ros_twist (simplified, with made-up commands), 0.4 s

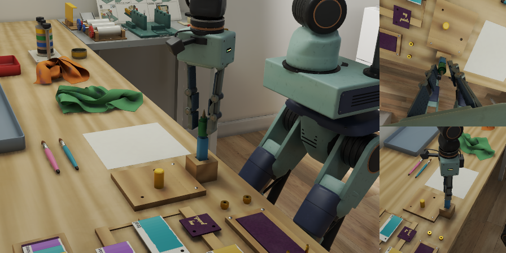R 450 143 130, 0 0 -100, 48 -88 0, 30. Camera 963 935 520, -48 -78 -39, -86 51 4

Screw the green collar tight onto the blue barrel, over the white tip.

twist: {linear: {x: 0.000, y: 0.000, z: 0.000}, angular: {x: 0.00, y: 0.00, z: 0.02}}
gripper: {position: 0.014}
